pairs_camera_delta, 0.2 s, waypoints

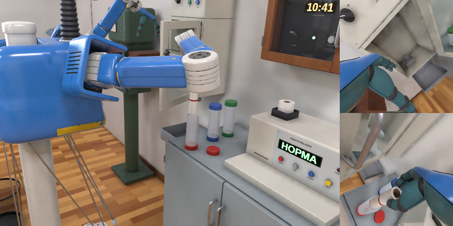R 102 -110 1209, -2 94 34, 56 -27 79, 28, tips 15 25 124, 22 68 125, 4 68 125. L -115 -416 1521, -3 94 34, -86 15 -48, 96, tips 15 12 123, 21 -106 124, 4 -106 125. Base. Camera 1399, 3 -94 -35

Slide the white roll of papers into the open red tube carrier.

R: position x=+1 y=+16 z=+7 rotation rx=-0.6 ry=+0.1 rz=-0.2 grip=-15 thumb thumb_x=+1 thumb_y=+16 thumb_z=-4 index index_x=-1 index_y=-11 index_z=-3 middle middle_x=+0 middle_y=-5 middle_z=-1 | L: position x=+0 y=+0 z=+0 | base forward=+0 left=+0 turn_left=+0.0
